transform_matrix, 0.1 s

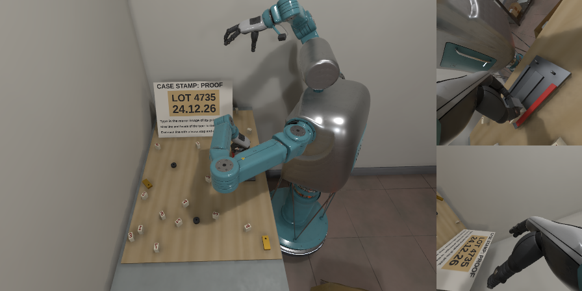R 444 66 523, 44 -12 -89, 76 58 30, 96, tips 15 -12 123, 21 106 124, 4 106 125. L 338 218 87, 28 -11 -95, 80 58 17, 10, tips 15 -29 124, 15 -64 125, 7 -44 67. Base. Camera -32 900 925, 41 -57 -72, -82 -57 -1
right matrix: -0.477 0.762 0.438 0.444 0.809 0.576 -0.122 0.066 -0.345 0.296 -0.891 0.523; gripper: 0.096; thumb: 0.015 -0.012 0.123; index: 0.021 0.106 0.124; middle: 0.004 0.106 0.125
left matrix: -0.533 0.798 0.283 0.338 0.809 0.578 -0.108 0.218 -0.250 0.171 -0.953 0.087; gripper: 0.010; thumb: 0.015 -0.029 0.124; index: 0.015 -0.064 0.125; middle: 0.007 -0.044 0.067
base: 0.000 0.000 0.000

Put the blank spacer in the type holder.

right matrix: -0.477 0.762 0.438 0.444 0.809 0.576 -0.121 0.066 -0.345 0.296 -0.891 0.523
left matrix: -0.532 0.799 0.279 0.337 0.809 0.577 -0.109 0.217 -0.249 0.168 -0.954 0.084; gripper: 0.000; thumb: 0.015 -0.036 0.123; index: 0.016 -0.058 0.124
